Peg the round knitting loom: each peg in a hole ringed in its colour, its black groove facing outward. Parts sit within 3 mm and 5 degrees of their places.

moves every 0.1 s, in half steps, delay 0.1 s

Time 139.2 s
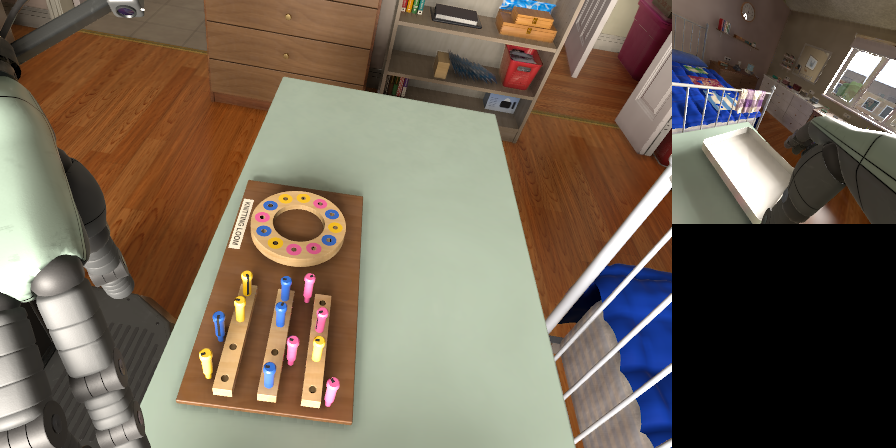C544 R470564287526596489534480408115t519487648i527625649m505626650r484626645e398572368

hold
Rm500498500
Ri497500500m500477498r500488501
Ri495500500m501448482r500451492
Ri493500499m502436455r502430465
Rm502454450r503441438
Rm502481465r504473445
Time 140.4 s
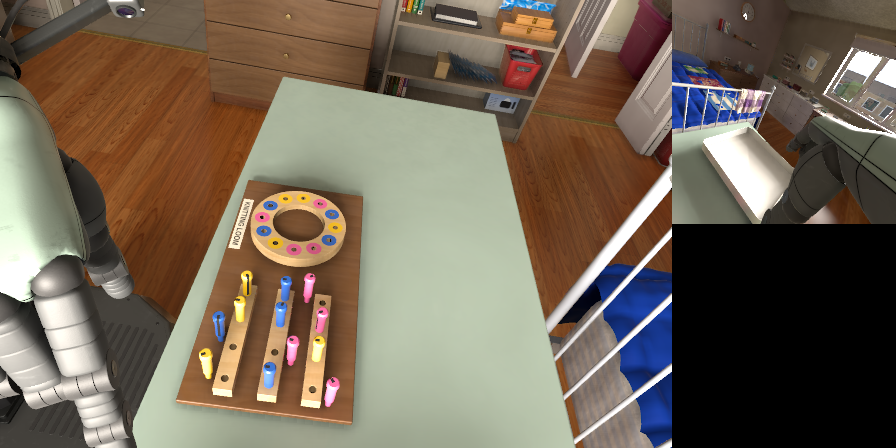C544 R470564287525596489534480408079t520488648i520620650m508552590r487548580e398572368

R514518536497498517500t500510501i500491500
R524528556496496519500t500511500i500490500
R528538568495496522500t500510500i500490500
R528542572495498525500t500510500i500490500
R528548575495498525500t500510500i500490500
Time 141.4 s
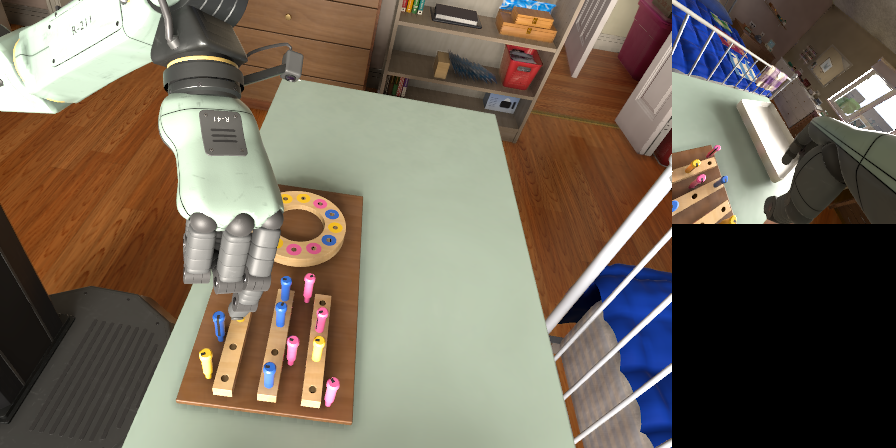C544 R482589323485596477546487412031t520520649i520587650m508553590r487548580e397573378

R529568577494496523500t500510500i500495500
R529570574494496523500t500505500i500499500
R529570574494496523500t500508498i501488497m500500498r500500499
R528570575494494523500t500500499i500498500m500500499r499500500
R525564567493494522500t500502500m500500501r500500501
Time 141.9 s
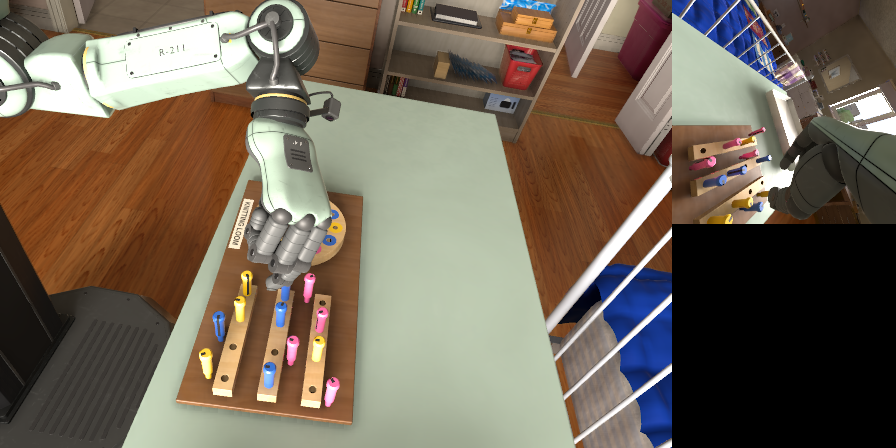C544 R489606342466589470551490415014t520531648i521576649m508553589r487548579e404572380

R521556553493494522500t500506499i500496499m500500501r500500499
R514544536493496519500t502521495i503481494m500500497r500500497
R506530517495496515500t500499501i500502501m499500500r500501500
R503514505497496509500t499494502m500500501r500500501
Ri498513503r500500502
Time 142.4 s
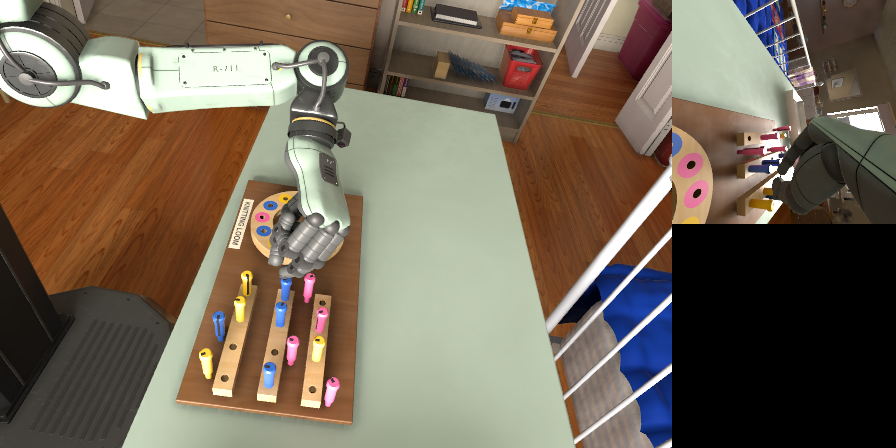C544 R492618352452578461557494418009t520536648i521576650m508552589r486549579e415570385

R500500500
hold
hold
R502502496
R506504494503500501500
R509510492
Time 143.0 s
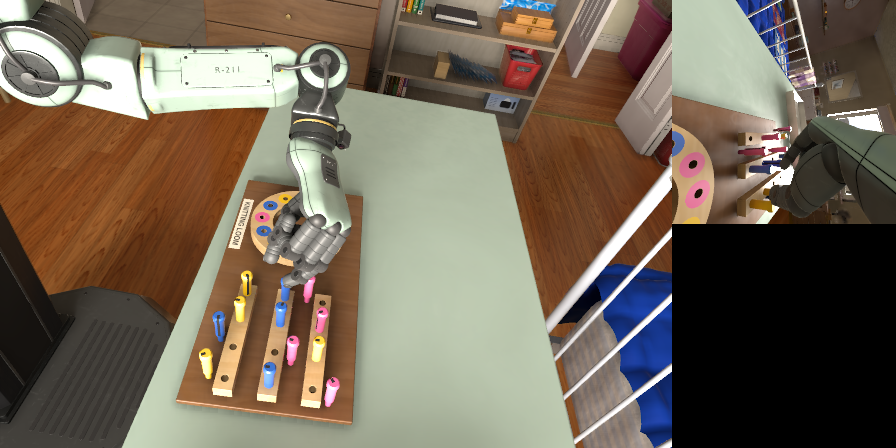C544 R493619352452579461557494418015t519533649i520580650m508553590r486548580e415569384

R509516492
R506524494502500499500
R502532499
R500530500
R500520500500500500500
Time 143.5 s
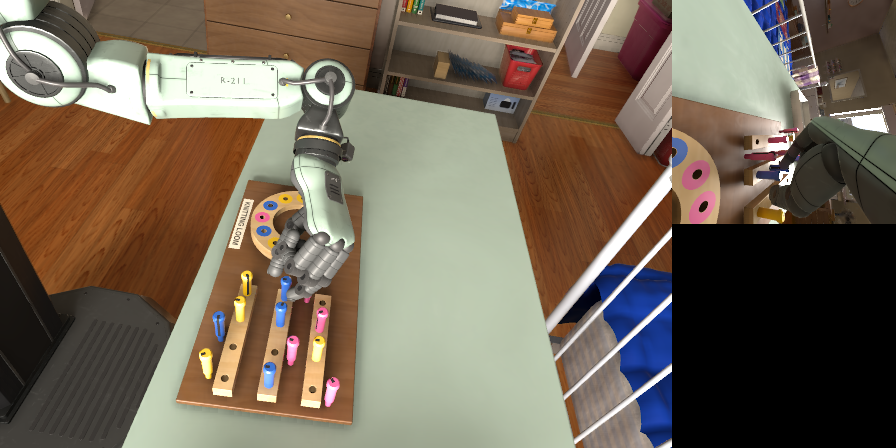C544 R494625350452579462557496418015t519533649i520580650m508553590r486548580e417569384

R500510500
hold
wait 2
R501498502
R502496503
hold
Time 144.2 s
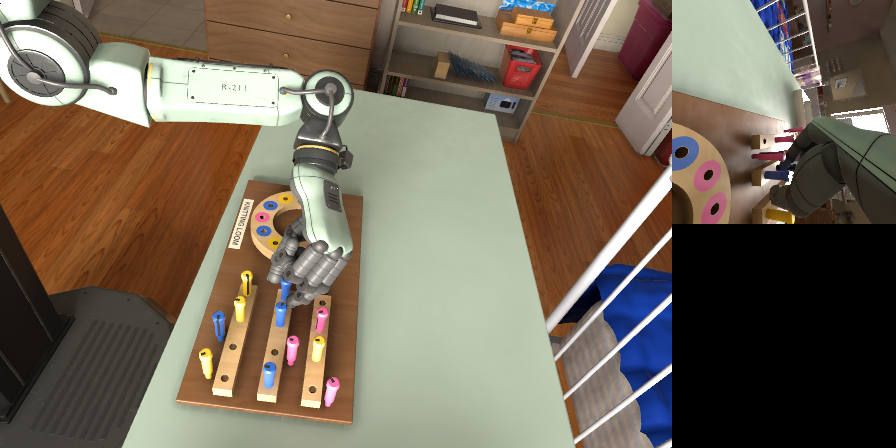C544 R494627350452579463557496418015t519533649i520580650m508553590r486548580e417569384

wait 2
Rt500504500i500497500
Rt500506500i500496500
Ri500495500
Rt500504500i500495500
Rt500504500i500495500
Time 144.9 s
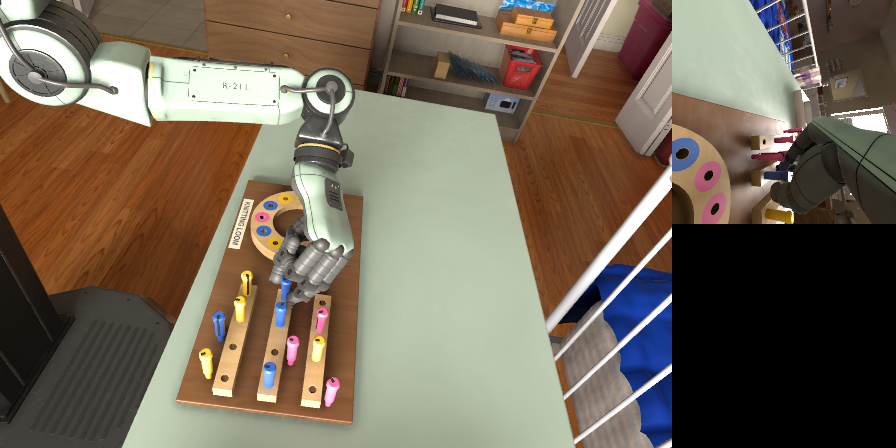C544 R494626351452579463557496418008t519537649i521576650m508553590r486548580e417569384

Rt500504500i500495500
Rt500504500i501495500
Rt500504500i501495500
Rt500501500i500499500
Rt501504498i501495498m500500499r500500499
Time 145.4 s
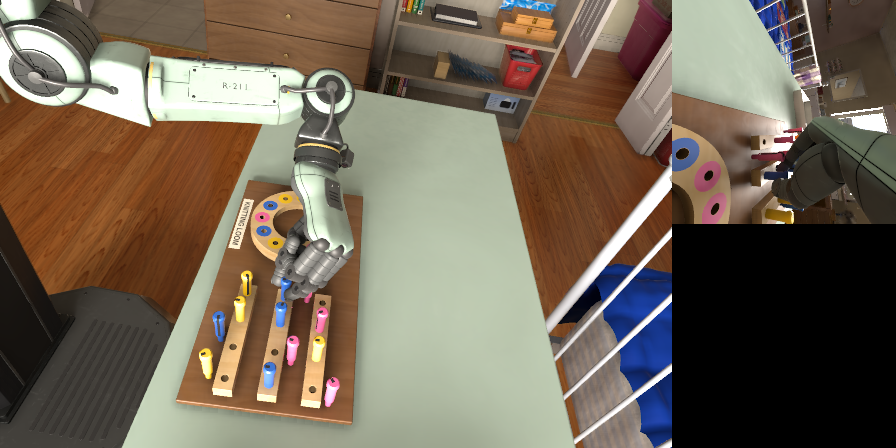C544 R494626351452579463557496418000t519542649i522570651m508553590r486548580e417569384

Rt501508497i501492497m500499496r500500496
Rt501510497i501490497
R500496500m500500496r500500496
R500488500m500500496r500500497
R499478503500498500500m500500496r500500497
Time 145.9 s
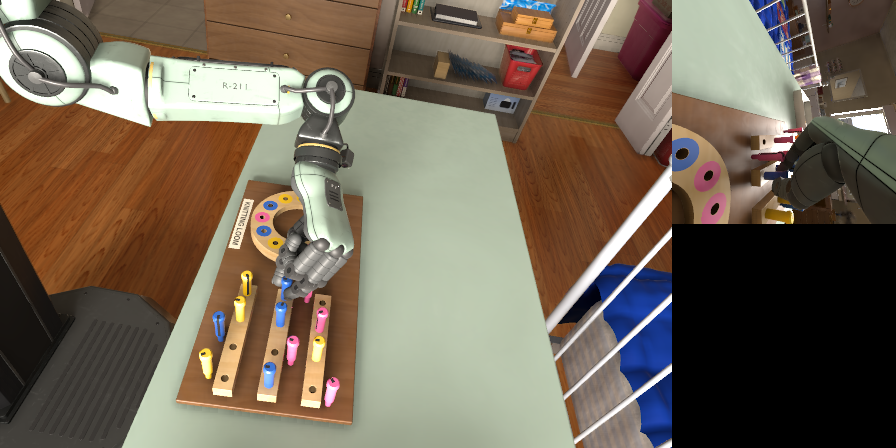C544 R494626351452579462557496418000t519543648i522569650m508552585r486549575e417569384

R497468507500496500500m500500496r500501497
R491468523500486500500
R482476545499474498500m500500496r500501497
R472488564499466498500
R468496576499462498500m500500497r500501497
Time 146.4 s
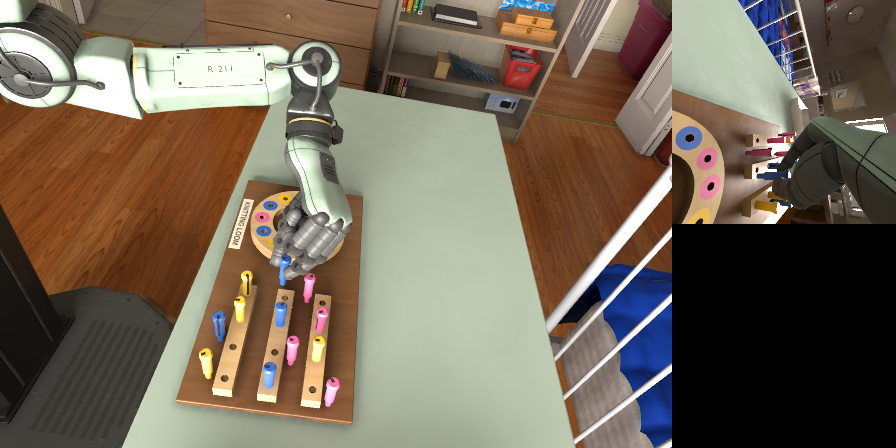C544 R493619356457579457566495425000t519543648i522569650m508552580r486550571e410571385

R465502582497462499500m500501498
R465506582499464498500
R467508574499464498500m500501498r500501499
R473510561499466498500
R480510542502474499500
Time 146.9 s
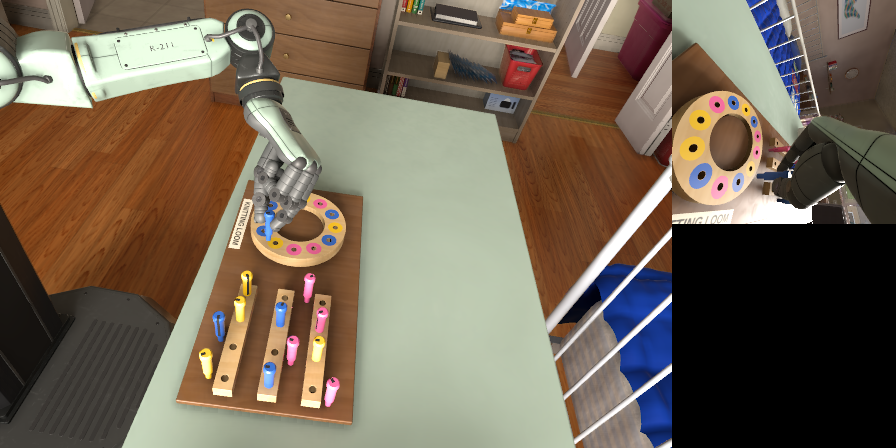C544 R484619379479579442590492456000t519543648i522569650m508554576r486551568e390573382

R491508520502486499500
R499508506
hold
hold
hold
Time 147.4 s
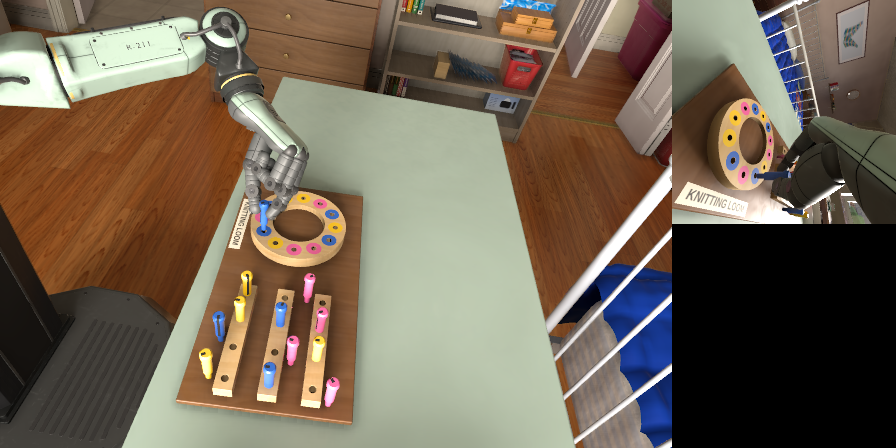C544 R482621383485579441593491465000t519543648i522569650m508554575r486551568e387574380

R502500499503514501500
R503502498504526499500
R504504499504520499500
hold
R500502500500502500500
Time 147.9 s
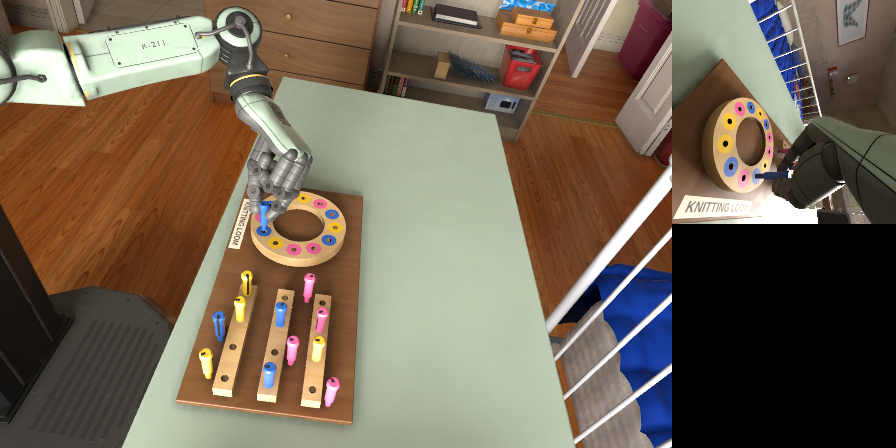C544 R483622383478581446588492453000t519543648i522569650m508554575r486551568e392573383

hold
R500502500
R500506500
R500508500
R499508498
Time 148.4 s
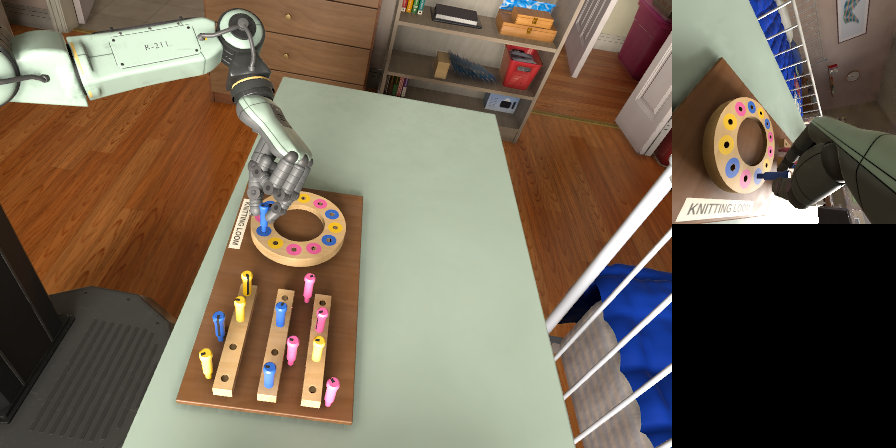C544 R483623383477581445587492452000t519543648i522569650m508554575r486551568e392573383

R497508499
hold
R500504500t503509498
hold
Rt502507498i501493497
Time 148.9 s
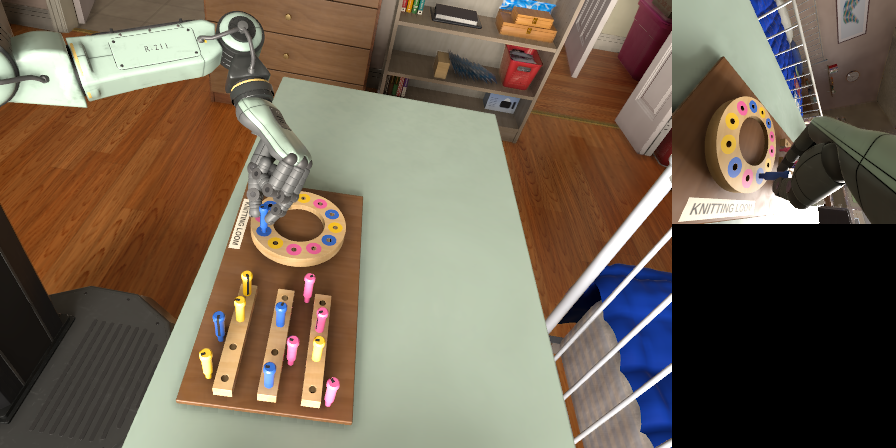C544 R482623383478581445587492452000t519543648i521569650m508554575r486551568e392573383

Rt501502499i501498499
R499502498t500499500i500501500
R500500500
R500498500t500499500
Rt500499500i500501500
R500498500t500497500i499503500
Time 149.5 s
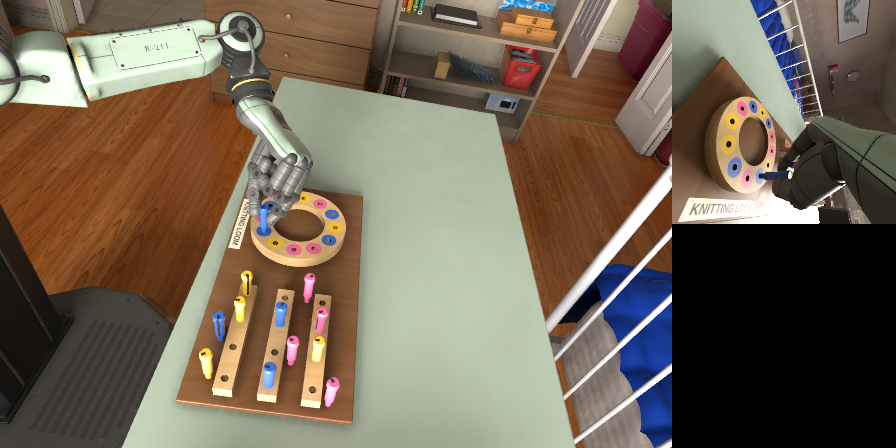C544 R483623383477581445587492452002t518541648i521571650m508554575r486551568e392573383

R500496500t500494500i499507500m500499503r500499503
R500494500502500499500t501495500i499505500m500499505r500498507
R499484498506504498500m500499510r500497508
R499472498514508496500m500501506r500498507
R498464501520512494500m500500503r500499505
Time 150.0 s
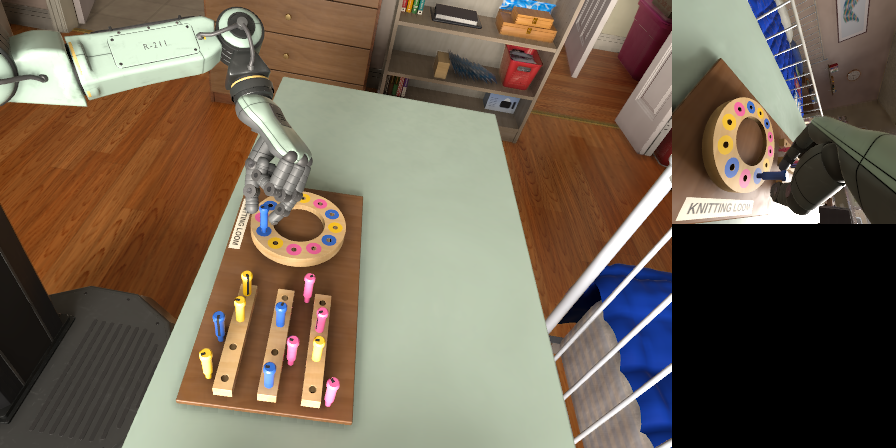C544 R482620383477583449586493450009t519536648i521577650m508552583r486549575e391573383

R498464504524516494500m500500503
R498470508526516492500m500500503r500500502
R497480509527516490500
R495490510527518490500m499500503
R496496512524518489500
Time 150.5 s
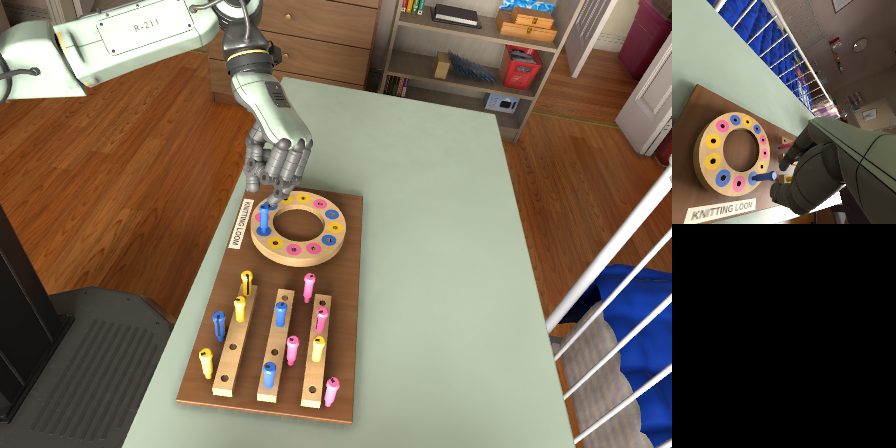C544 R482613386479594474578500437010t519536648i521577650m508553587r486548579e390573382

R496504512524518489500
R495510510526518488500m500500501
R493516512525520486500
R493520512523520485500
R493526512522518483500
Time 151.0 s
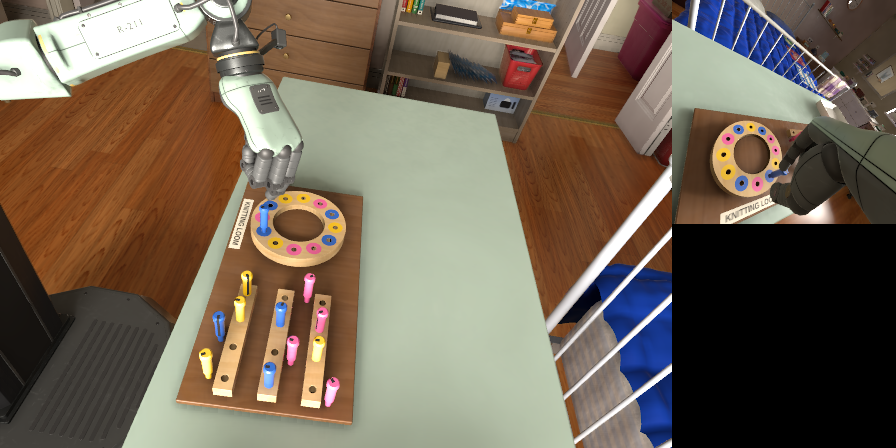C544 R481615390487599498567507426010t519536648i521577650m508552589r486548580e386574380

R493530512521518484500
R494528509517516486500
R495522503515514490500
R498510501508508495500
hold
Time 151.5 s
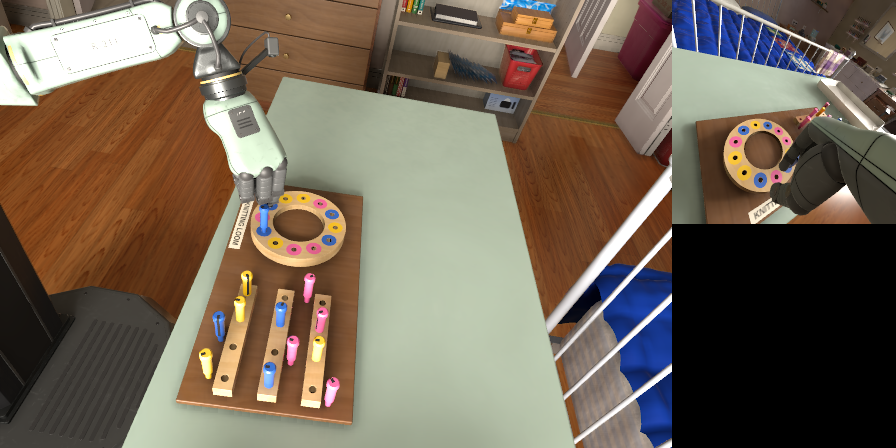C544 R480622393502598517555514418010t519536648i521577650m508552589r486548580e378573377

R500500500
hold
R500502500
R500508500
R502512499
R500514500
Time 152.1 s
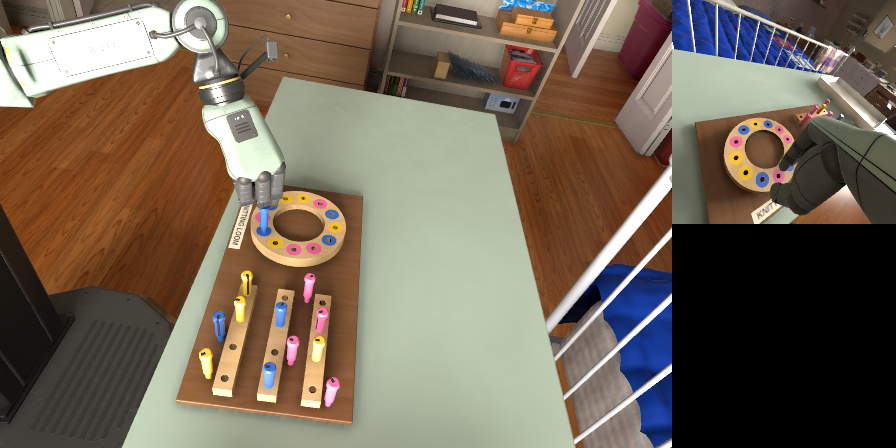C544 R480624393503598518555514417010t519536648i521577650m508552589r486548580e377573377

R498512501
R496516501501500502500
R497520499
R498522501504498502500
R497524502m500501501
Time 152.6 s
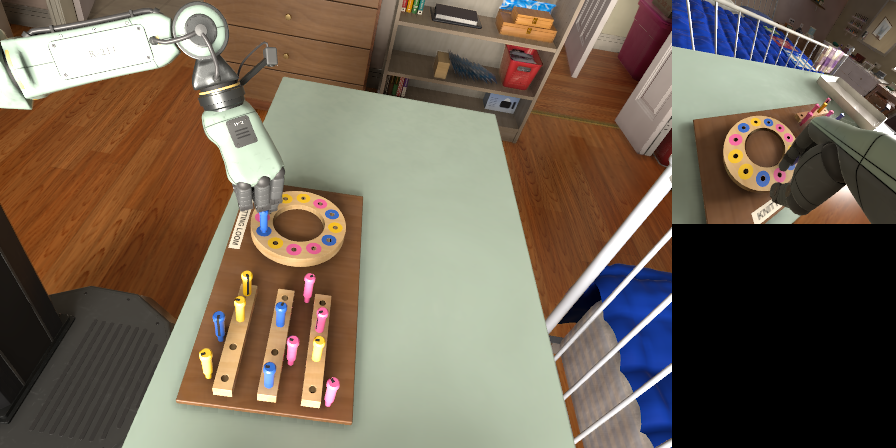C544 R480626393503598517555513417010t519536648i521577650m508552589r486548580e377573377

hold
hold
hold
R498518501m500501501
R498524501
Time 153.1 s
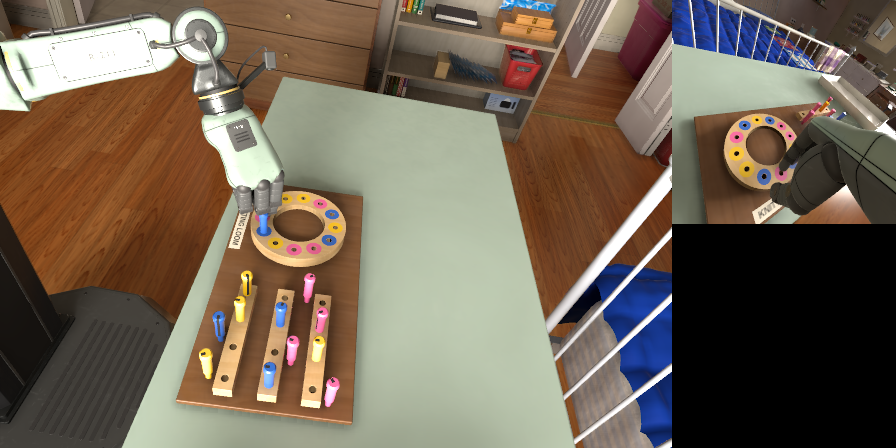C544 R480627393503598517555513418010t519536648i521577650m508552589r486548580e377573377

R497526502
hold
hold
R498510501
R501496502505500504500
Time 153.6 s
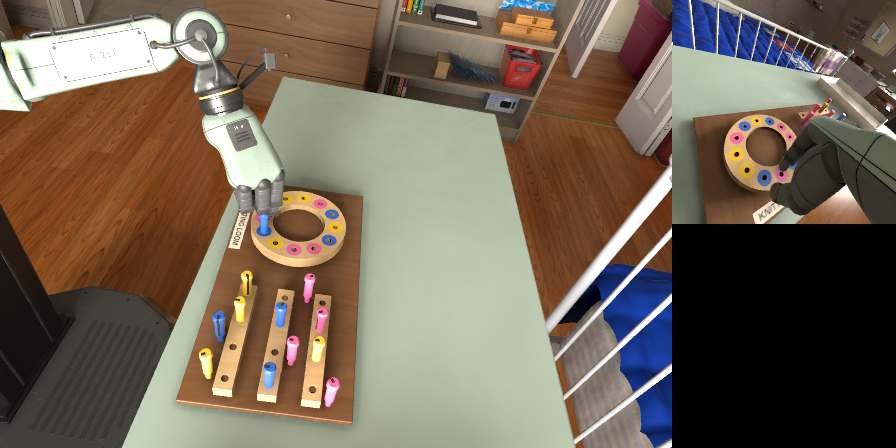C544 R480628393503599516555512418010t519536648i521577650m508553590r486548580e377573377

R506480501499496506500m500501501
R506464498492490510500
R504456488487484516500m500499500
R504456476482482519500m500499499
R505468463479480519500
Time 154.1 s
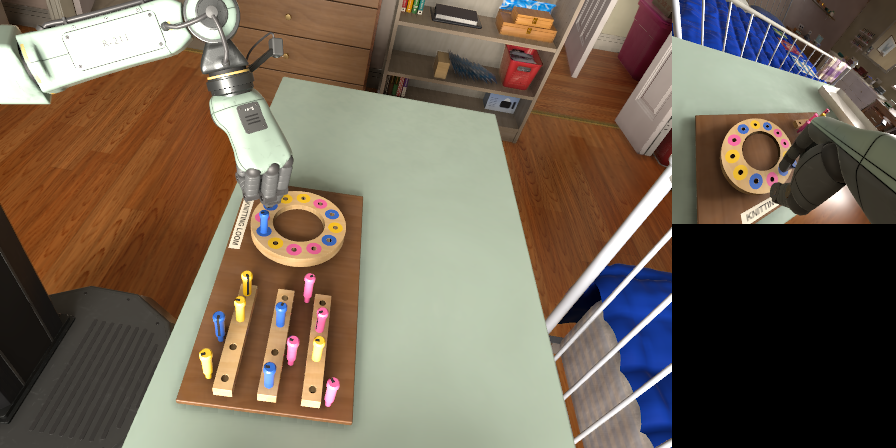C544 R480620391493599508561511422010t519536648i521577650m508553590r486548580e382573378

R505480453478480517500
R503488450475482516500
R502494451474482515500
R502500451474482515500
R503504453474482515500
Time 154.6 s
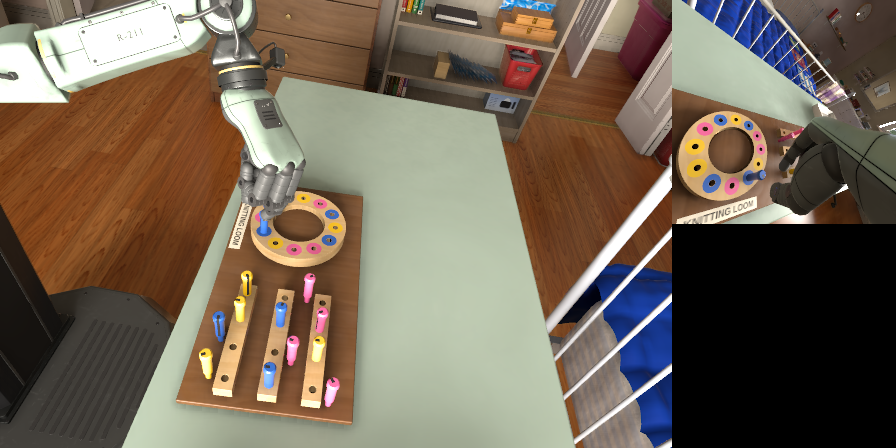C544 R481615375477595480575504434010t519536648i521577650m508553590r486548580e387574380

R503508453473482513500
R500508452473482510500
R499510451473482510500
R499510451472484511500
R499510455472484509500
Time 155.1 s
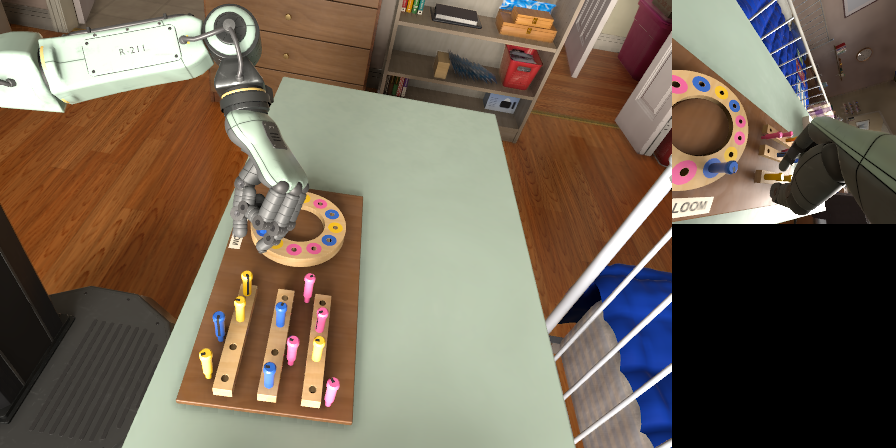C544 R481617360471583452585499447010t519536648i521577650m508553590r486548580e386574380

R499510458473484506500
R499510469477486505500
R500508481482490505500
R499504491489494502500
hold
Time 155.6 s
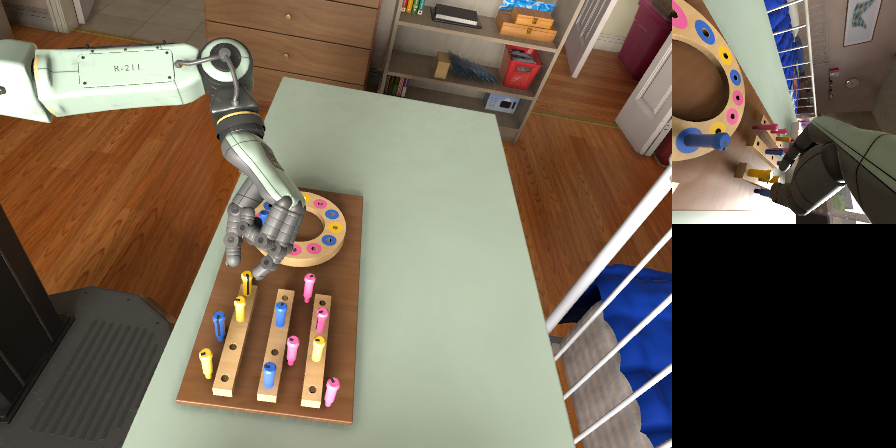C544 R481619352474571434590494457010t519536648i521577650m508553590r486548580e383573379

hold
R500508500
R500516500
R500526500
R502532499499500498500
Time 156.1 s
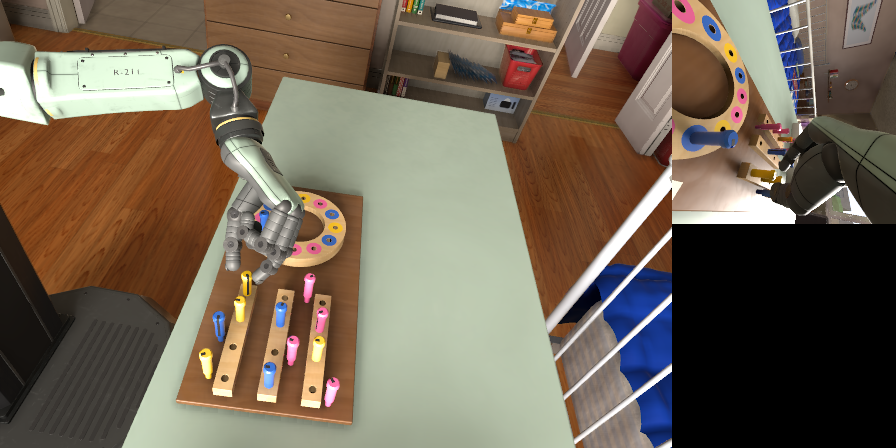C544 R481621352474571434590494457010t519536648i521577650m508553590r486548580e383573379

R500528500
R500518500
hold
hold
hold
